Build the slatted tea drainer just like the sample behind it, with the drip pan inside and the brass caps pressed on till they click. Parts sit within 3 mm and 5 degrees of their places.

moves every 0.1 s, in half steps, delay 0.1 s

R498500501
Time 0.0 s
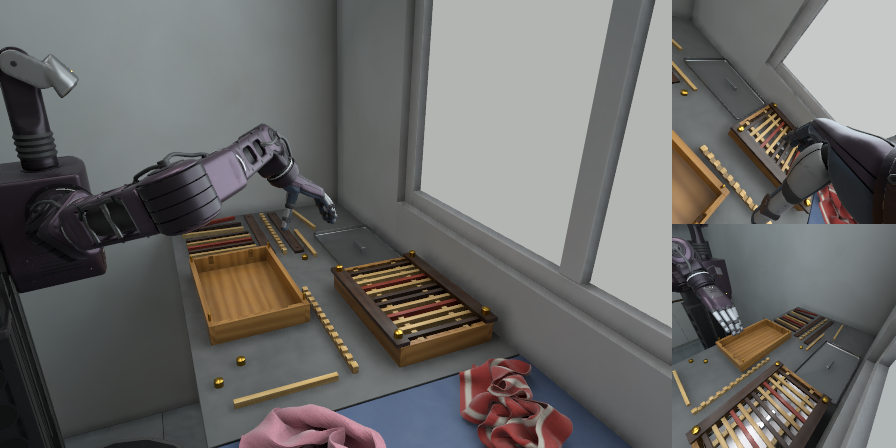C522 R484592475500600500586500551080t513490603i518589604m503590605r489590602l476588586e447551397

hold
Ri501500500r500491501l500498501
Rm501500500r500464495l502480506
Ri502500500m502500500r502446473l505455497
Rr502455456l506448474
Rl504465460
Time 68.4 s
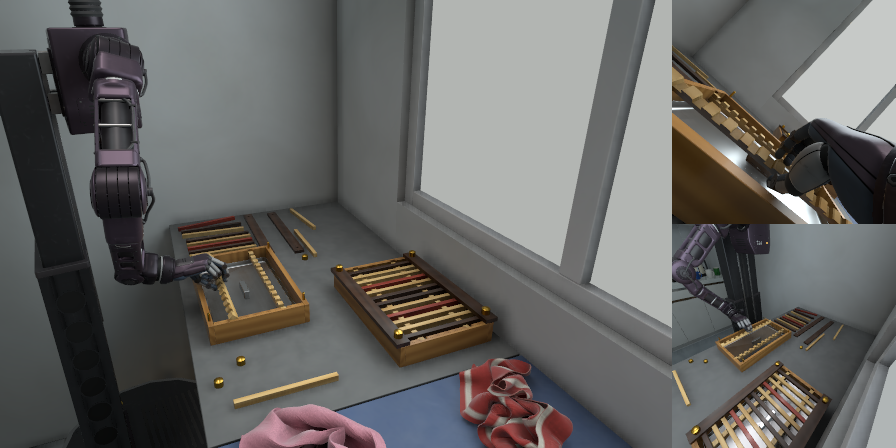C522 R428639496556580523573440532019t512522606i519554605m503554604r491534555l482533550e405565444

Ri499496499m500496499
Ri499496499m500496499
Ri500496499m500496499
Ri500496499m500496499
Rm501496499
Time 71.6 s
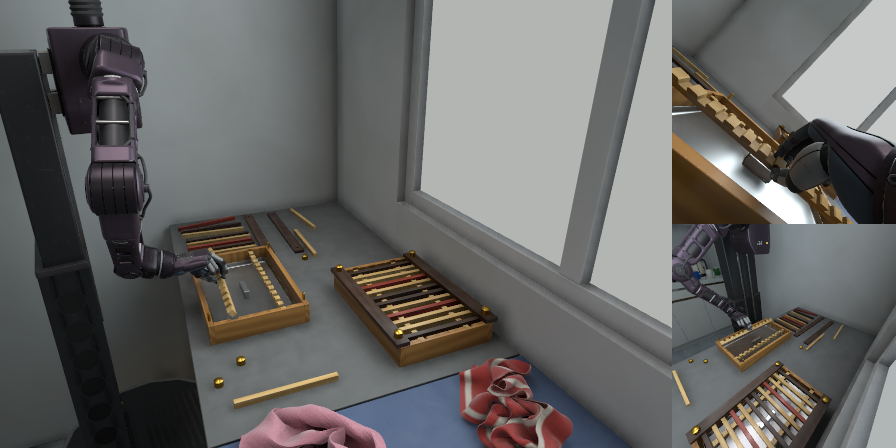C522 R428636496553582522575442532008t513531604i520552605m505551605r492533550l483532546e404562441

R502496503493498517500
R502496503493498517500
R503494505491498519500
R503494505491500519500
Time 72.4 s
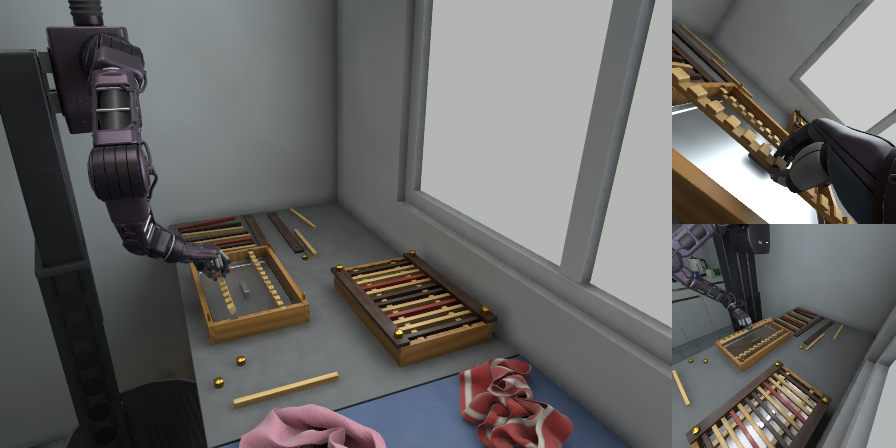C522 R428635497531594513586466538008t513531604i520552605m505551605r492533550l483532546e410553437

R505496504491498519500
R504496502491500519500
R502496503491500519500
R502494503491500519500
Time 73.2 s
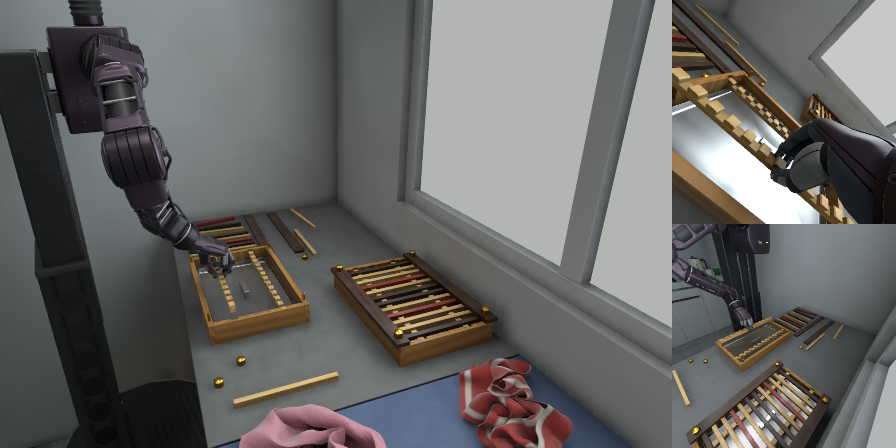C522 R428634497507600503591492541008t513531604i520552605m505551605r492533550l483532546e417547437

hold
R500500503
hold
hold
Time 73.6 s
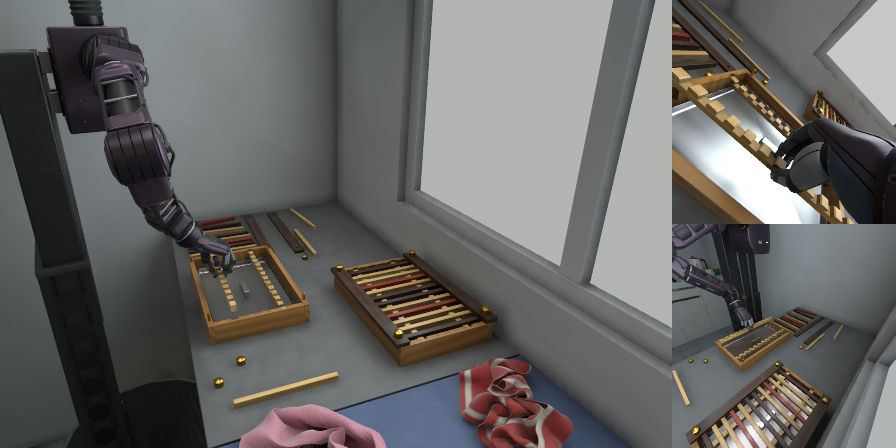C522 R429634497504600501591496542008t513531604i520552605m505551605r492533550l483532546e418546437

hold
hold
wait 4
R502506499497500500500
R502514499496500498500
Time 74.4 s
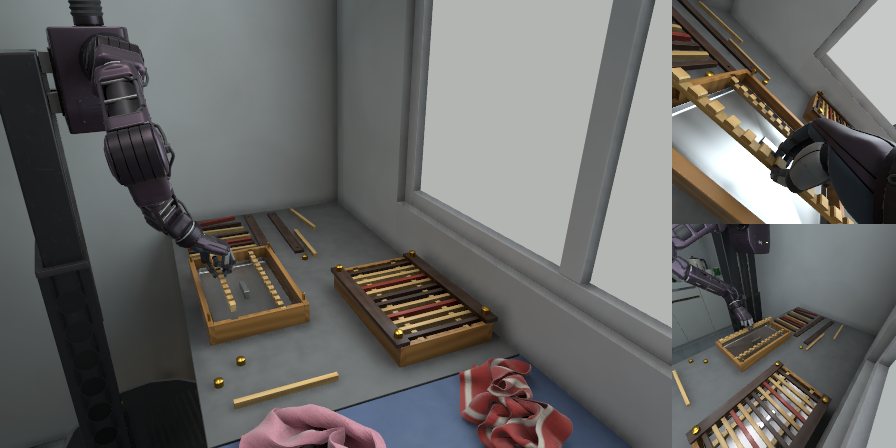C522 R428634497504600501591496542008t513531604i520552605m505551605r492533550l483532546e418546437

R502520499
R501520502
R498516504499500498500
R497510507
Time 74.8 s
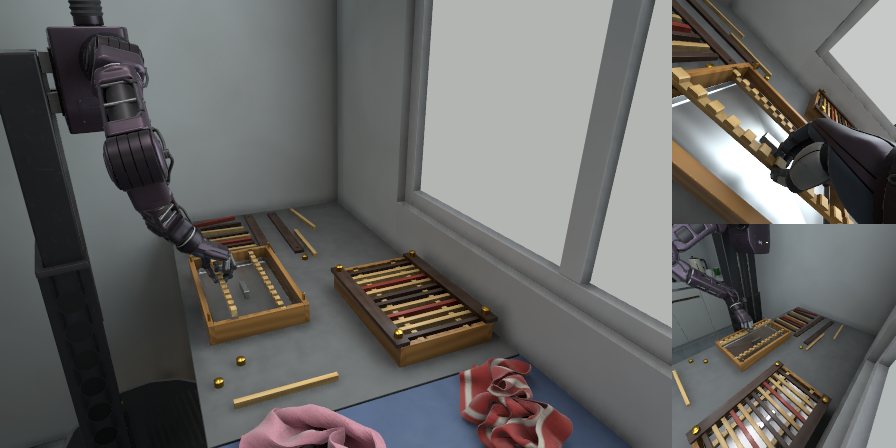C522 R429637496505600500591496542008t513531604i520552605m505551605r492533550l483532546e417549438

R496510505
R500514503
R501518502503500500500
R501518502504500502500
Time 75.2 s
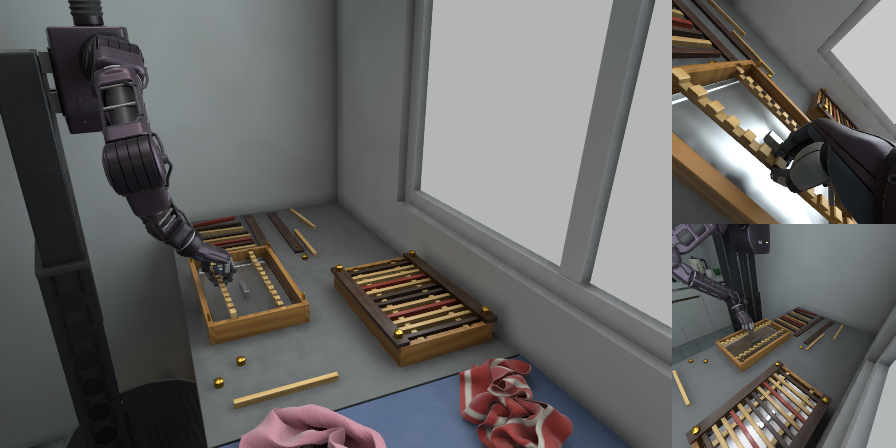C522 R428640497505600500591496542008t513531604i520552605m505551605r492533550l483532546e416551438

R500518500504500502500
R500516500
R500510503503500500500
R500504503
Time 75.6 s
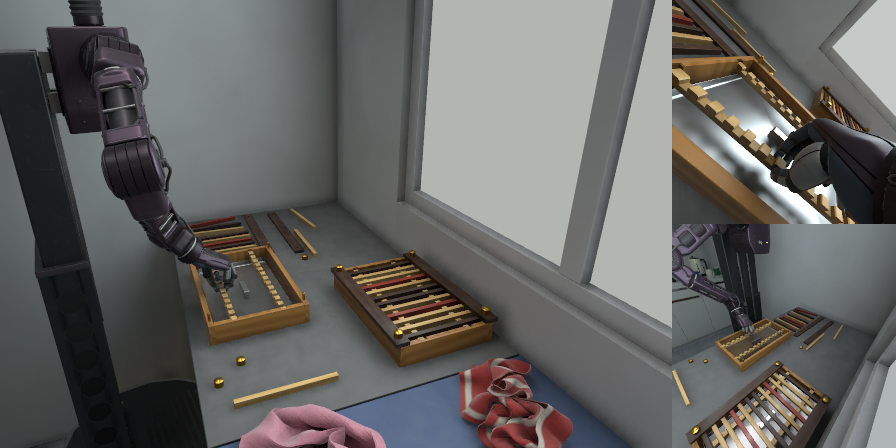C522 R428643497504600502591495542008t513531604i520552605m505551605r492533550l483532546e415553439

hold
hold
Rt501507498i500497499m500496498l499500500
Rt500503500i500499500m500499500l499500500
Rt500499500i500501500m500501500l501500500
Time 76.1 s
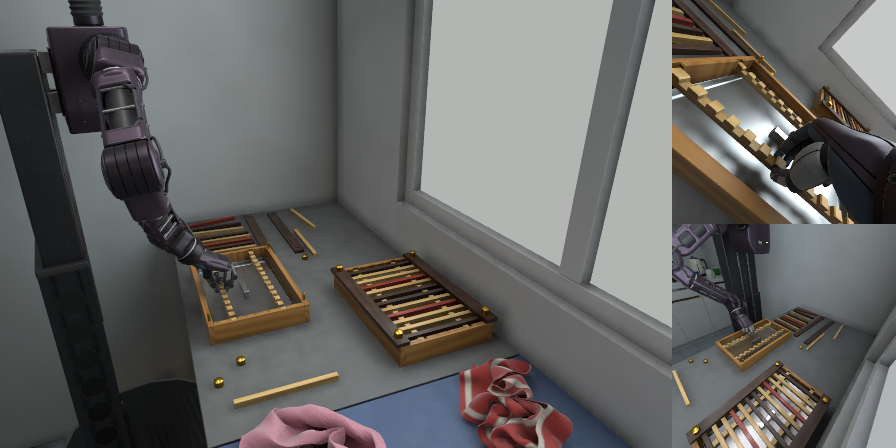C522 R428644497504600503591495542008t513531604i520552605m506551605r492533550l482532545e414553439

Rt500497500i500503500m500503500l501500500
Rt500495500i500505500m500505500
Rt500491500i500506500m500506500r500500502l500500501
Rt500493500i500503500m500504500
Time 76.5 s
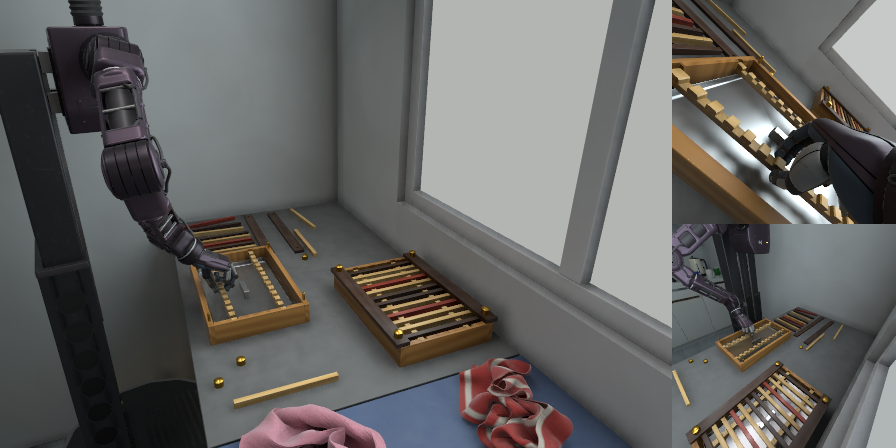C522 R428644497504600503591495542015t513527604i520555605m506555605r492533550l483532545e414553439

Rr500501504l500501503
hold
Rr500501503l500500502
R500496503r500500502l500500502
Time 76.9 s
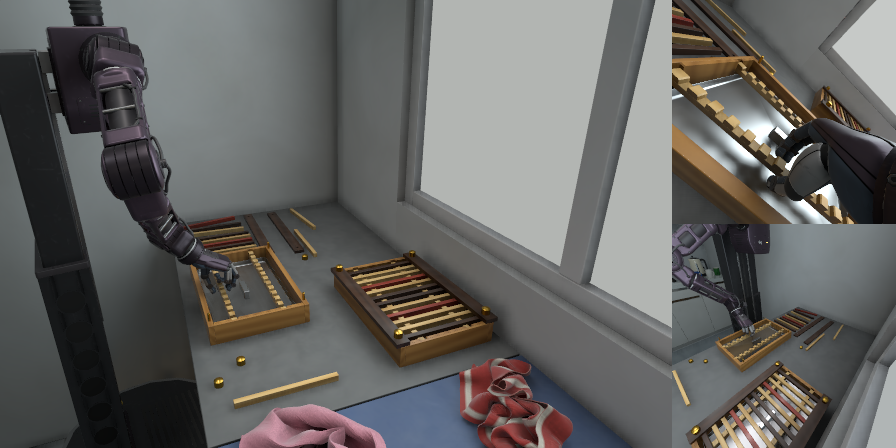C522 R428644497504600503591495542024t513521604i520558605m506558605r492534553l482533548e414553439

R500484503
R501466502
R501442502
R501428502
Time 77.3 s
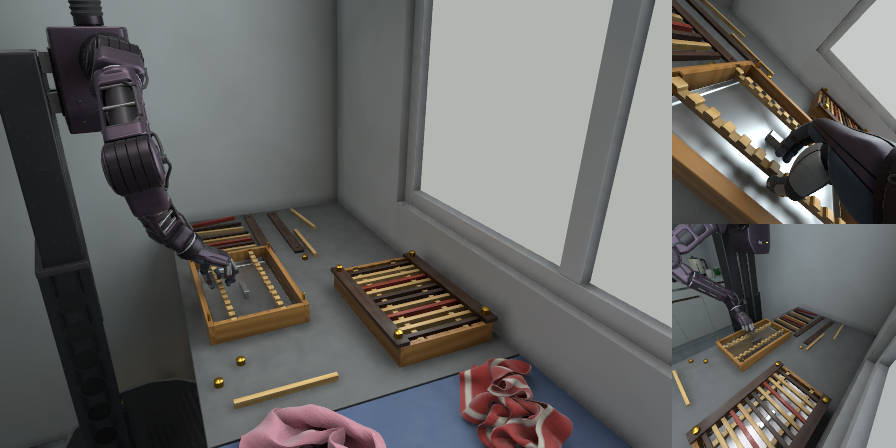C522 R429639497504600503591495542024t512521604i520558605m506558605r492534555l482533550e415551438

R500434503
R500450503
R500474503
hold
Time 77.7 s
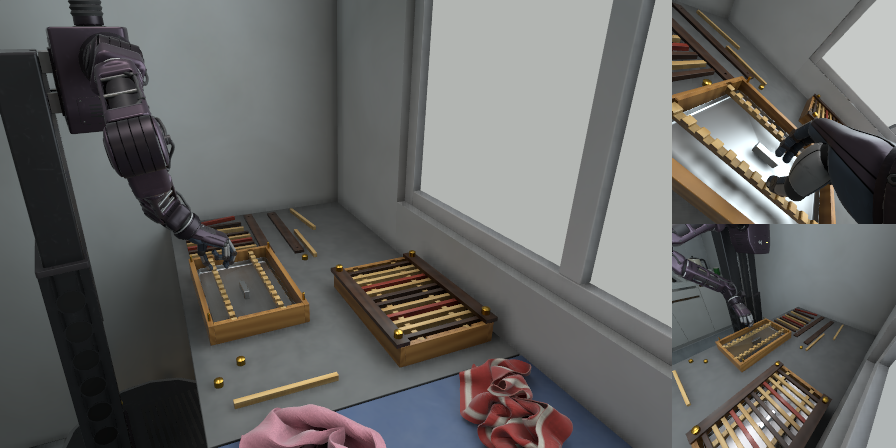C522 R428627497504600503591495542024t512521604i520558605m506558605r492534555l482533550e419542435

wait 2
Rt500499500i500502500m500499500
Rt500492502i499509502m499493497
Rt500481502i497521502m499484482
Rt500474500i495525500m499480466
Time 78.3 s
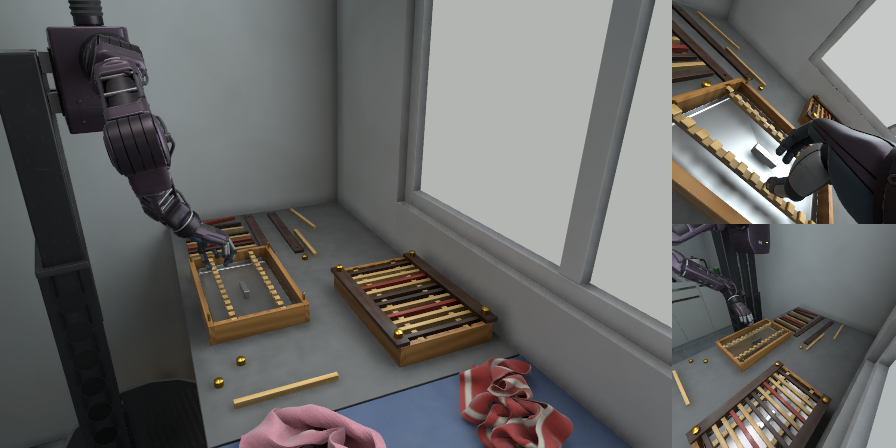C522 R429627497504600503591495542028t512517605i519563607m505554603r492534555l482533550e419542435

Rt500476497i494522496m500486464
Ri498512497m500495478
Ri498507498m500499489
Ri498504498m501500495
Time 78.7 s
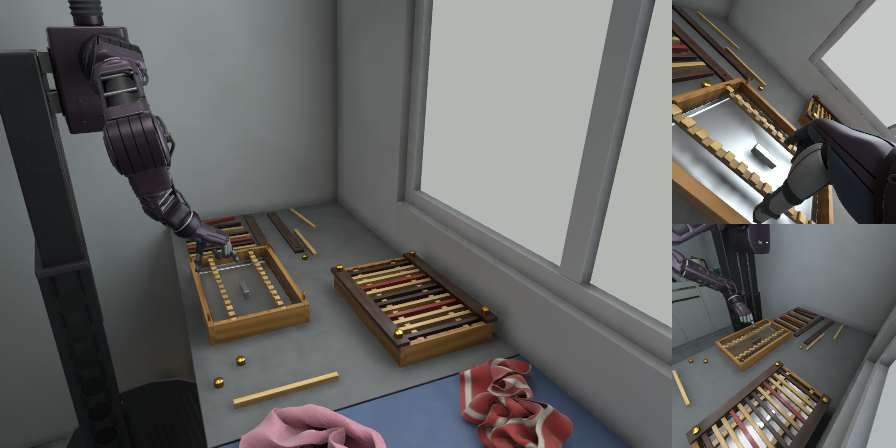C522 R429627497504600503591495542057t512491604i514586605m505537566r492534555l482533550e419542435

Ri498502499
hold
hold
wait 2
R496486512498496501500t500511501i500493501
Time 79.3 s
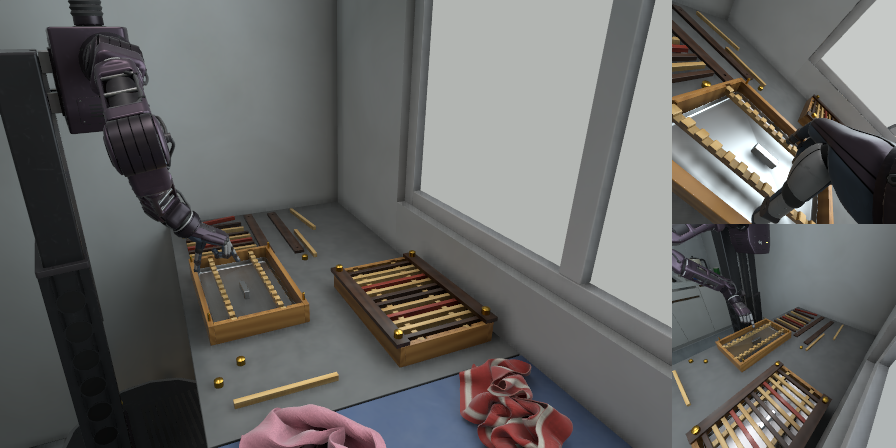C522 R429627497504600503591495542059t512490603i513587604m506537562r492534555l482533550e419542435

R491474529498490501500t500517501i500488501
R482470557498480501500i500488500
R474476582500470503500t500512500i500493499
R470482600498462504500t500514500i500493499
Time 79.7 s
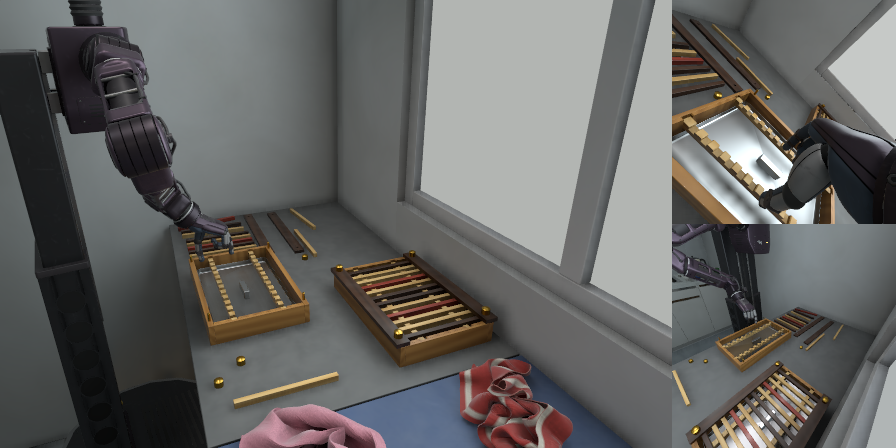C522 R426623504503600502587496550037t512505604i513574606m506537562r492534555l482533550e420542436

R468488608498458504500t500514500i500488500e506566540
R466494612497458502500t500511500i500488500e508576553
R467498609497458502500t500502500i500489500
R466498607497460502500t500501500i500495500
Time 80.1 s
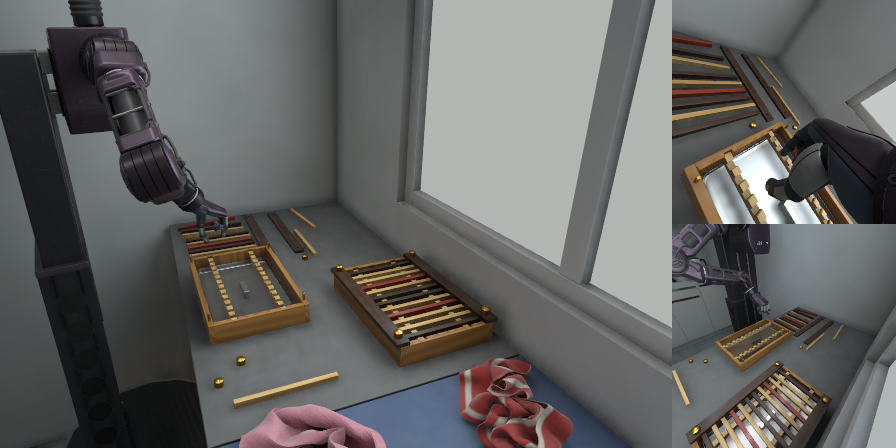C522 R420621525500600501570499572018t512519604i513563605m506537562r492534555l482533550e420555443

R467500609497458502500t500499500
R466500607497458502500t501506499i501494499m500500499l500500499
R467498609497458502500t500501500i500498500m499500500l500500501e528554598
R466498607497460502500t501505499i501493499m500500499l500500499e529546607
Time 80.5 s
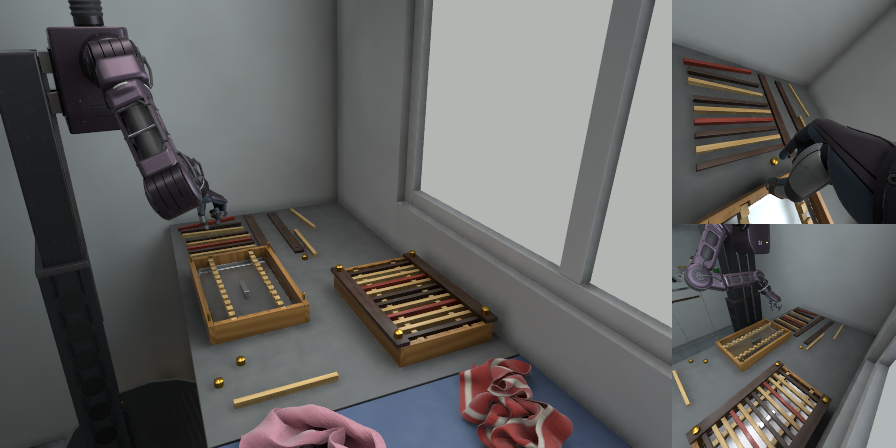C522 R413621546499600498547502588013t513521604i513557605m506537562r492534555l482533550e423570459

R467500606496460501500t500501500i500499500m500500501l500500501e526536609
R466500607496458501500t500499500i499502500e522528614
R466500607496458501500t500498501e521518617
R466500607497460502500e520508618
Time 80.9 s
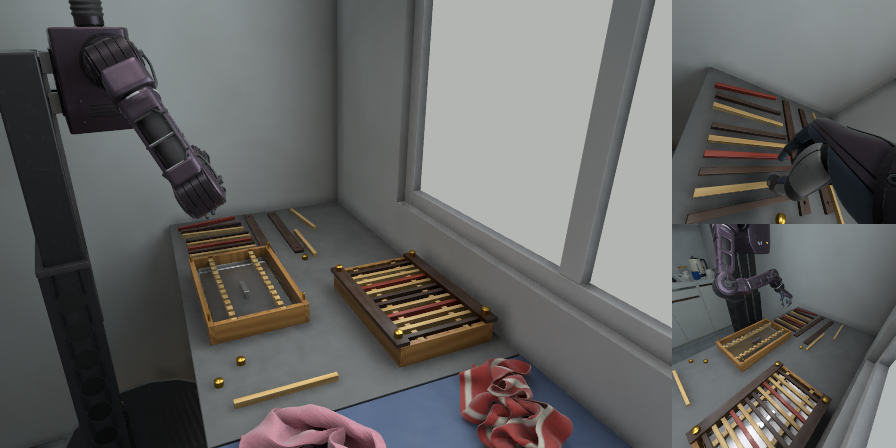C522 R407621567500600495520505598012t513522604i513556605m506536562r492534555l482533550e428578481

R466500607497460502500
R466504605496460501500
R467508602497462500500
R468518596497464500500
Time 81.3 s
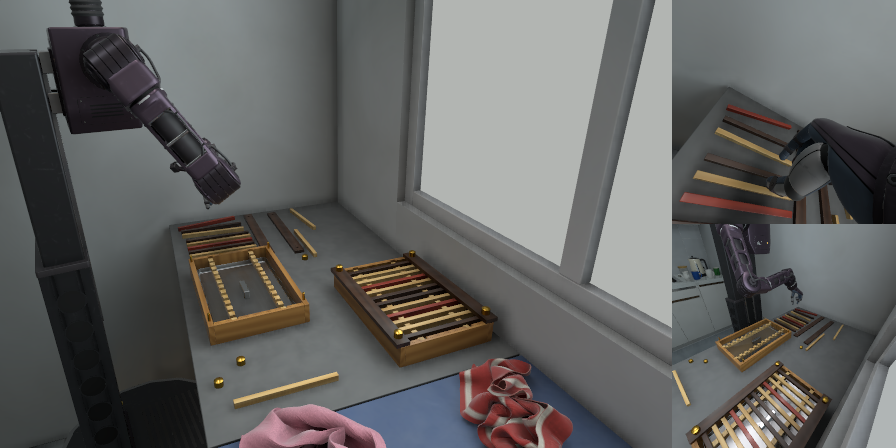C522 R401622588501600492493508599014t513521605i512558605m506537563r492534555l482533550e431578505

R469528591497466500500
R473540580499470498500
R477552568500474500500
R481564550500480500500
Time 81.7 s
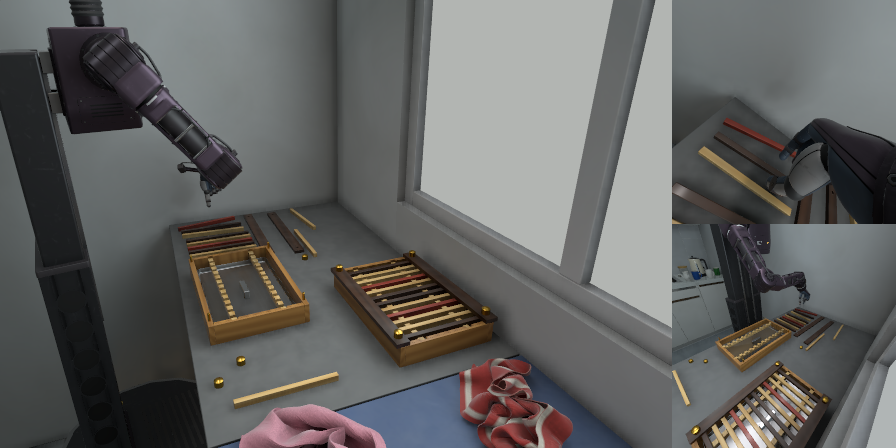C522 R395628605503599490471510595014t513521605i512558605m506537563r492534555l482533550e428576525

R487568534500488500500
R493562517500494500500
R496548505
R500528500
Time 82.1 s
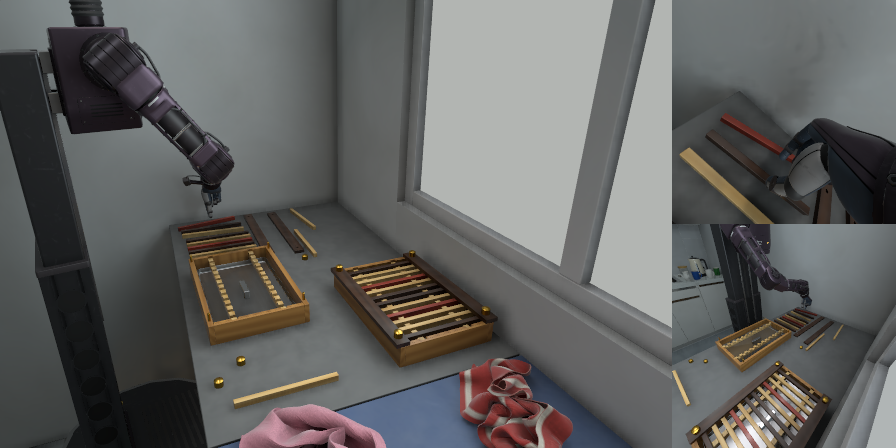C522 R393640611504599490463511592014t513521605i512558605m506537563r492534555l482533550e422575534

hold
R500502500
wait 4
R498500497
hold
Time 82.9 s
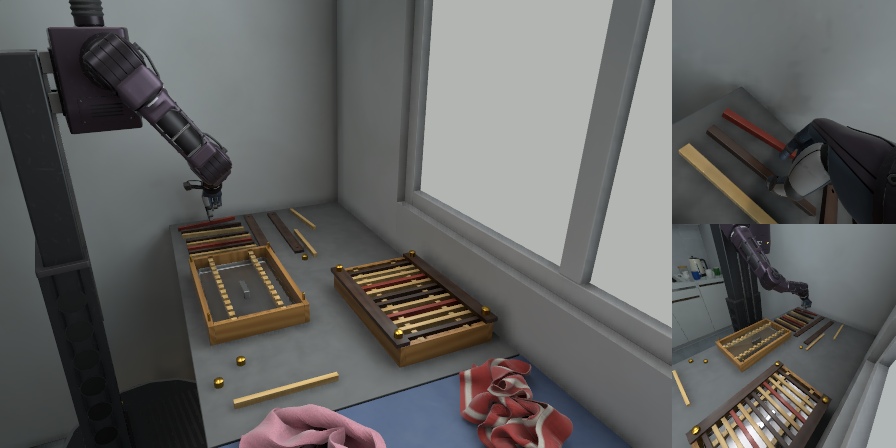C522 R393643611504599490463511592014t513521605i512558605m506537563r492534555l482533550e420576534

hold
hold
R500510500499498498500
R502520499
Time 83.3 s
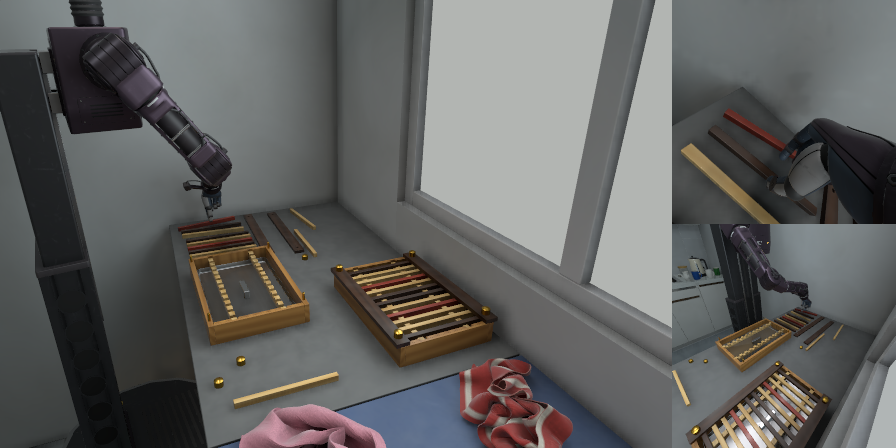C522 R393643611504599490463511592014t513521605i512558605m506537563r492534555l482533550e420576534

R502526499500498500500
R500528497
R500526497
R500522497
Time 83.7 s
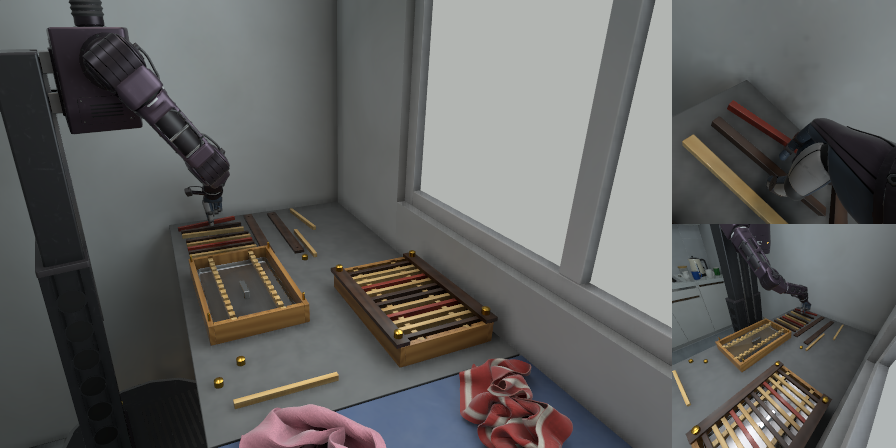C522 R394648610504599490462511592014t513521605i512558605m506537563r492534555l482533550e418577535

R502512499
R500506500
hold
hold
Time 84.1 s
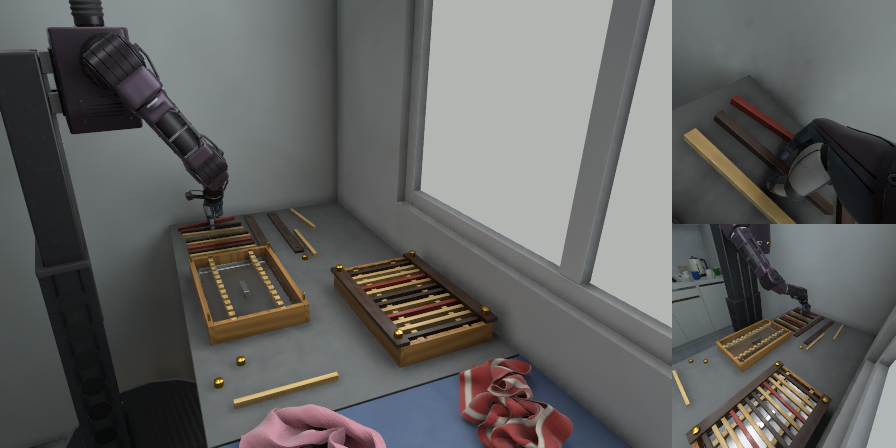C522 R394650610504599490462511592014t513521605i512558605m506537563r492534555l482533550e417577535

hold
Rt500507500i500496500
hold
Ri501495500
Rt500506500i501495500
Rt500505500i501495500
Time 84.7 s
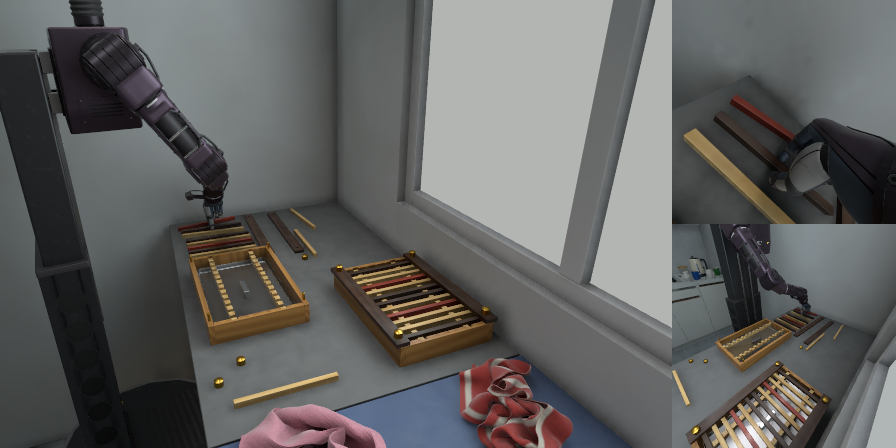C522 R394650610504599490462511592006t513527605i513554605m506537563r492534555l482533550e417577535

Rt500505500i500496500
Ri500498500
Rt500505498i500495498m500500499l500500499
Rt501510496i502491497m500500497r500500498l501500498
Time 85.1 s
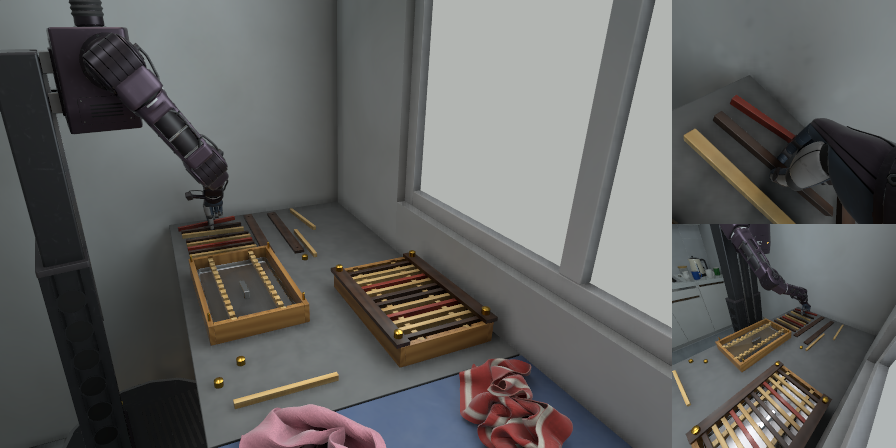C522 R394650610504599490462511592001t513530605i513551606m506537563r492534555l482533550e417577535

Rt501512495i502488496
Rm500500497r500500498l501500498
Rt501511496m500500497r500500498l501500498
Rr500500498
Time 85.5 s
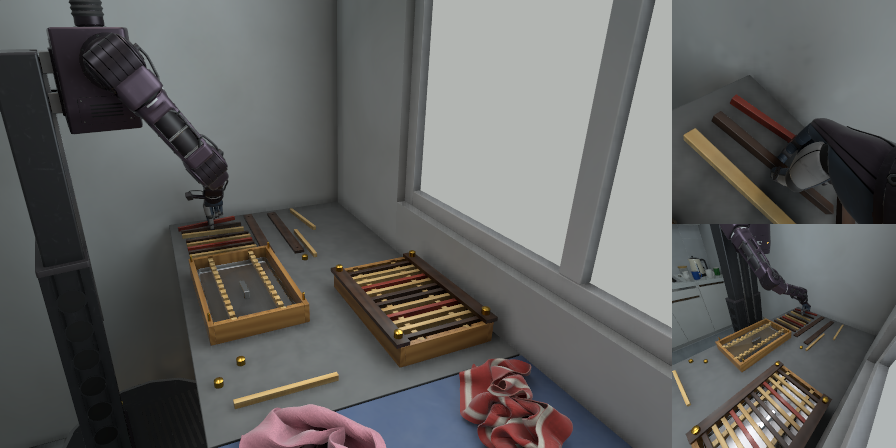C522 R394650610504599490462511592000t513532604i514550605m506537560r492534553l483533548e417577535

Rm500500497r500500498l500500498
hold
Rm500500498r500500498l501499499
hold
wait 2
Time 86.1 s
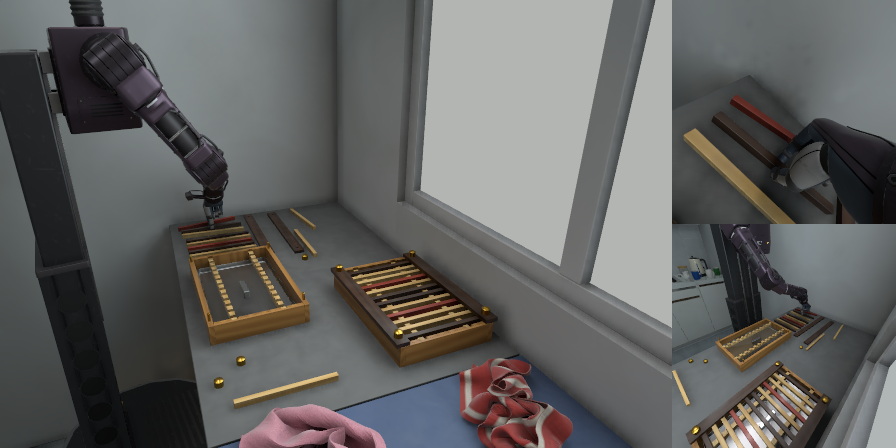C522 R394650610504599490462511592000t513532604i513550605m506537555r492534550l483532546e417577535

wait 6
R500482500
R500460497
R505434487
R512418472e557486462
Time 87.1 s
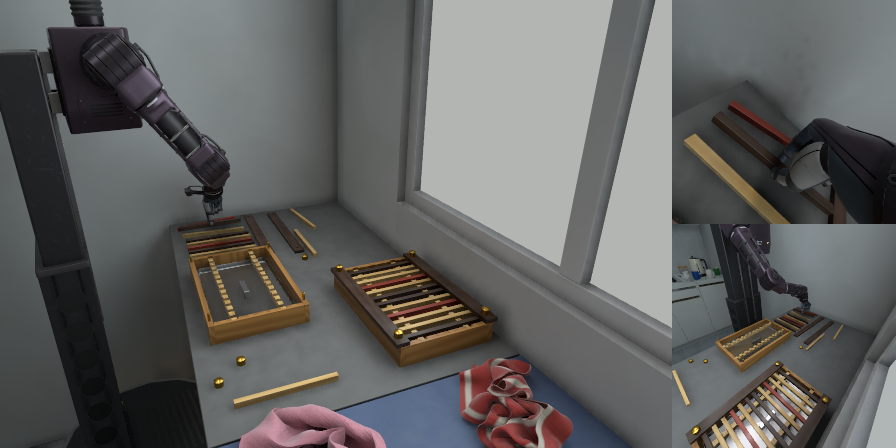C522 R394645610504599490462511592000t513532604i513550605m506537555r492534550l483532546e419577534

R521416451e567484446
R529424430501500502500e568484430
R538444412
R541460402
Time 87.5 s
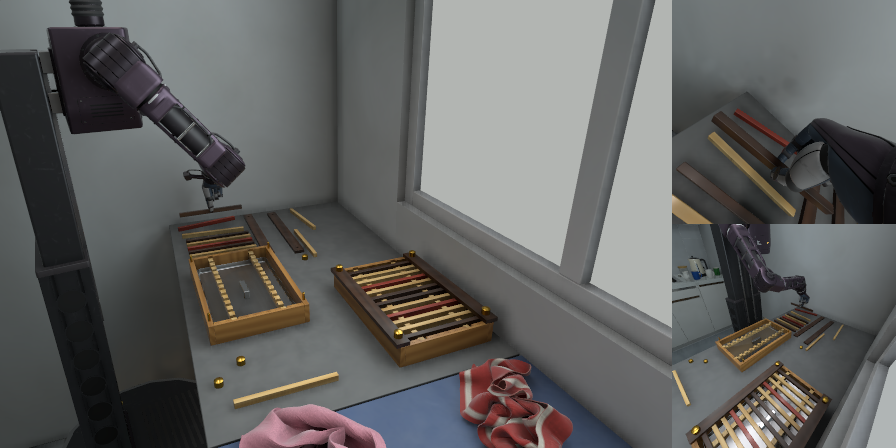C522 R399630599504600491462510592000t513532604i513550605m506537555r492534550l483532546e430574524

R545476397500500500500
R545486397
R545496394500500500500
R544500396501500502500
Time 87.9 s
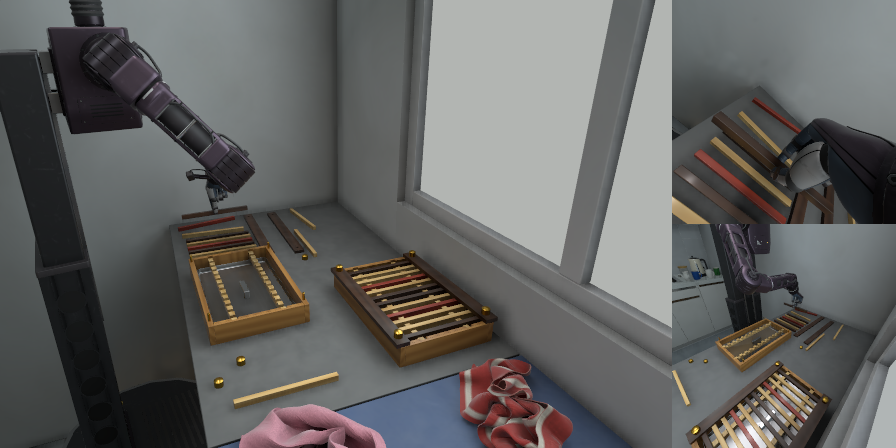C522 R408625579504600492462509592000t513532604i513550605m506537555r492534550l483532546e440571503

R545502394
R545500397
R544500396500502500500
R544500396
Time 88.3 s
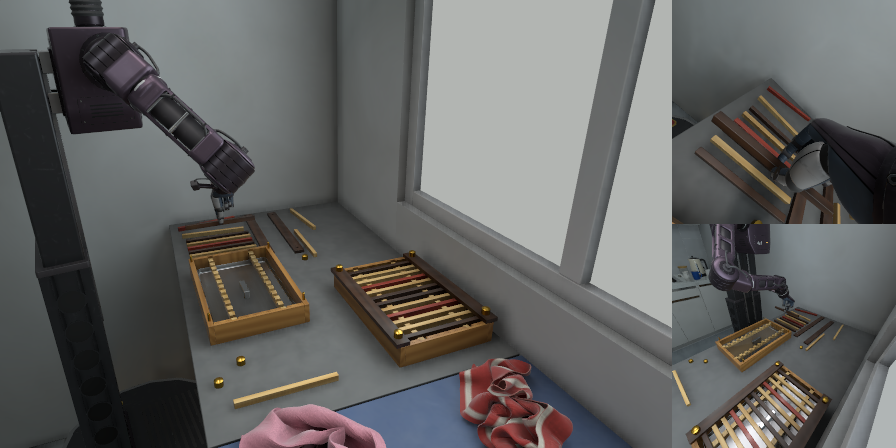C522 R417625558504600493462508592000t513532604i513550605m506537555r492534550l483532546e444564482

R544502396503500500500
R545500397
R546500399
R547500396
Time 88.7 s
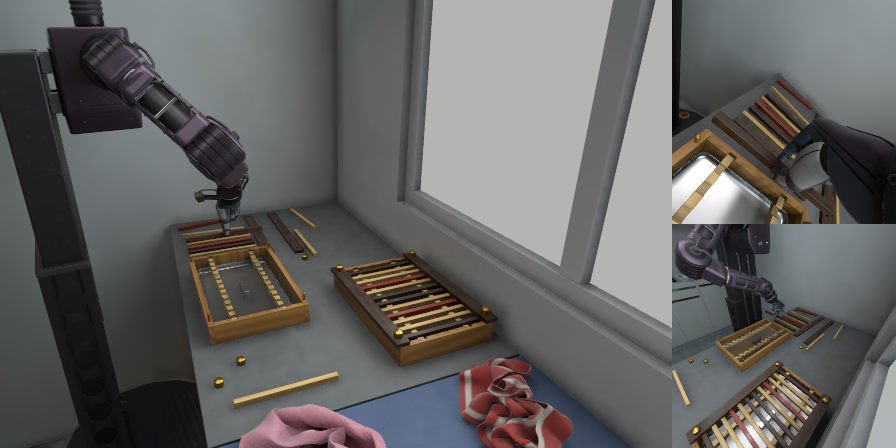C522 R425625537503600495462506592000t513532604i513550605m506537555r492534550l483532546e443552463

R545500397500502500500
R546500399
R545500397501500502500
R546500399
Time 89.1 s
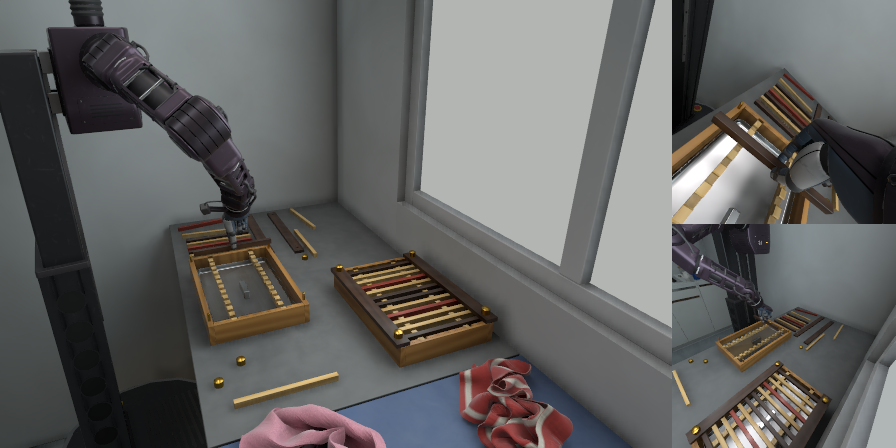C522 R434625517503600495463506593000t513532604i513550605m506537555r492534550l483532546e440538450

R546500399503500500500
R545500397
R543502401
R542504407
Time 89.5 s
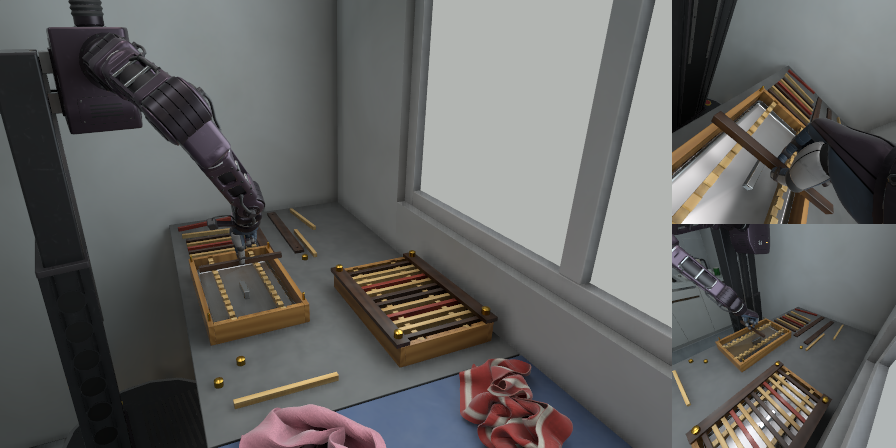C522 R443625496503600497463504593000t513532604i513550605m506537555r492534550l483532546e435529441

R540508411
R538514415502500499500
R535522424
R530530435
